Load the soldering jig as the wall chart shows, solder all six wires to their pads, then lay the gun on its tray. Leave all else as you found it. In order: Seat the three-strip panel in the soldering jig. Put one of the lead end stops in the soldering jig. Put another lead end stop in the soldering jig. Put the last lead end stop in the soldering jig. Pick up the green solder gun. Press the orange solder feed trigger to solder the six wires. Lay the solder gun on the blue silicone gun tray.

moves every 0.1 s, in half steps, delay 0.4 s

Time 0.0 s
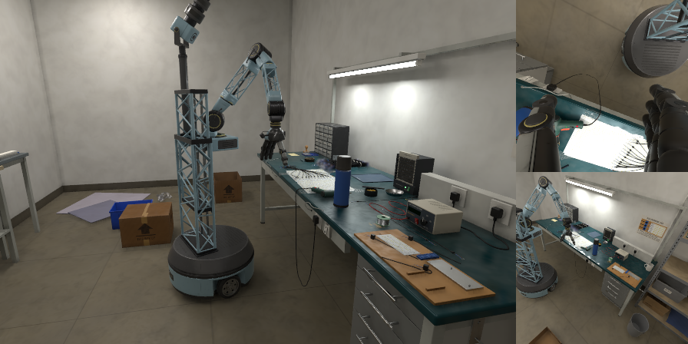C514 R522583654500600500446500584152t500408676i530590678m500590678r470590678e502436737

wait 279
E501500
E513502
E537506
E569511
E602517
E629521
E647524
E655525
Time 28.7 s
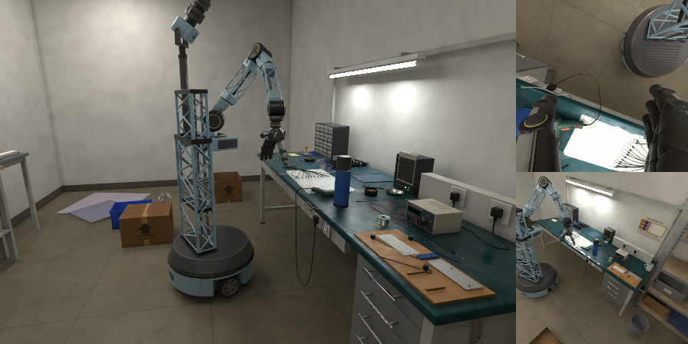C514 R522583654500600500446500584152t500408676i530590678m500590678r470590678e502436737

E652524
E638522
E615519
E584514
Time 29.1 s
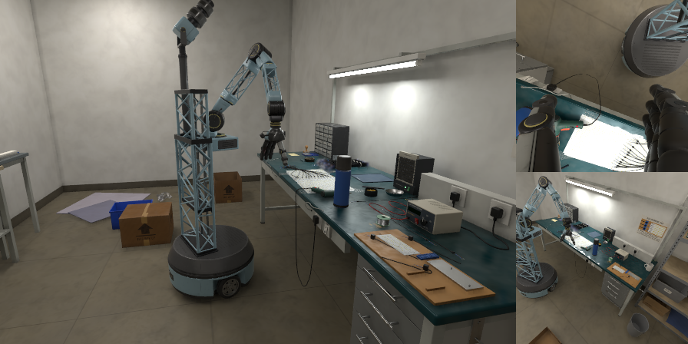C514 R522583654500600500446500584152t500408676i530590678m500590678r470590678e502436737

hold
hold
hold
hold
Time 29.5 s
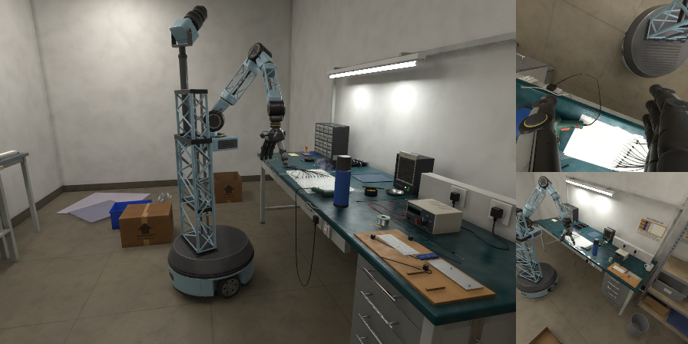C514 R522583654500600500446500584152t500408676i530590678m500590678r470590678e502436737

hold
hold
hold
hold
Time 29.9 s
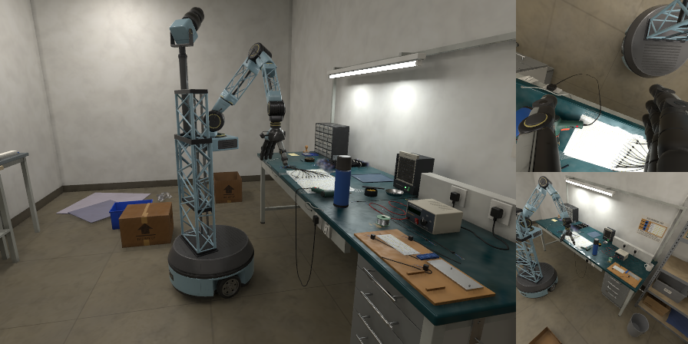C514 R522583654500600500446500584152t500408676i530590678m500590678r470590678e502436737

hold
hold
hold
hold
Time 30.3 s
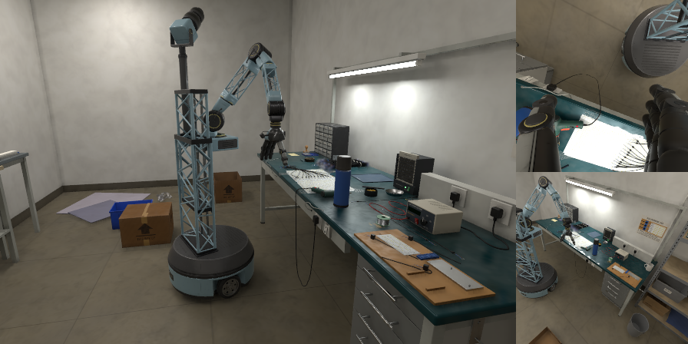C514 R522583654500600500446500584152t500408676i530590678m500590678r470590678e502436737

hold
B500500499
B500500496
B500500492
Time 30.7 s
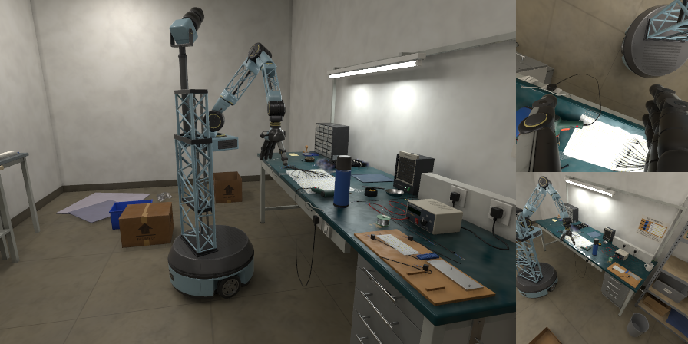C514 R522583654500600500446500584152t500408676i530590678m500590678r470590678e502436737

B500500487
B500500481
B500500476
R499500498 B500500472
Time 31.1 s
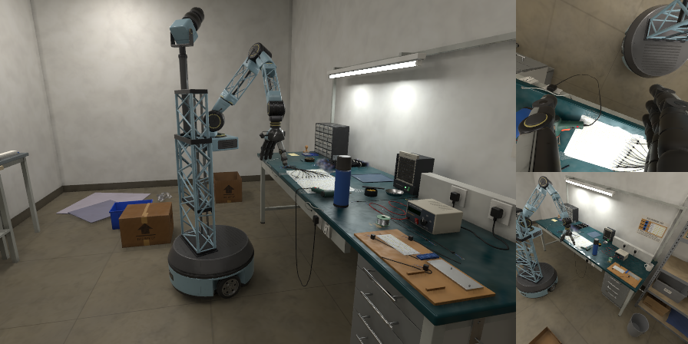C514 R521583652500600500448500585152t500408676i530590678m500590678r470590678e502436736

B500500468
B500500463
B500500459
B500500455
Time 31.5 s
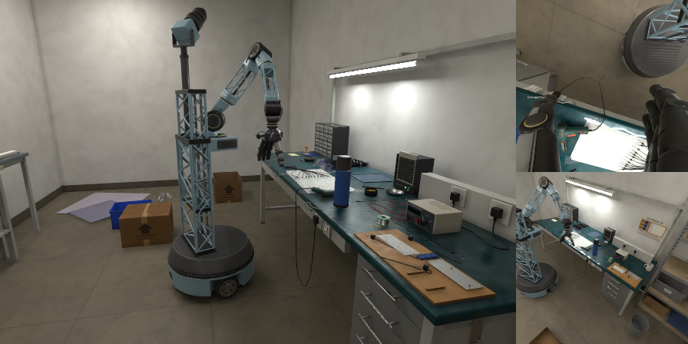C514 R515583645500600500453500588152t500408676i530590678m500590678r470590678e502436730

B500500451
B500500447
B500500443
R497500500 B500500440
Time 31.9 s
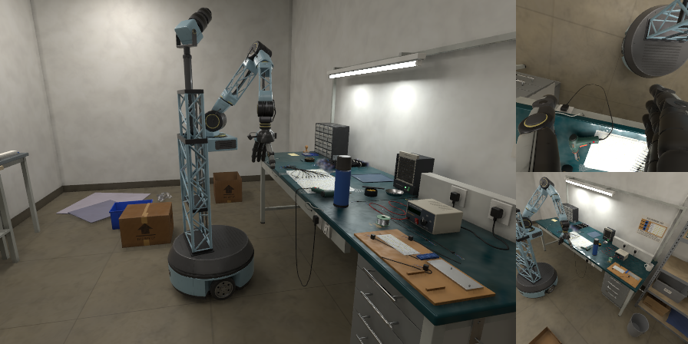C514 R504583634500600500464500593152t500408676i530590678m500590678r470590678e501436720

B500500436
B500500433
B500500431
B500500428
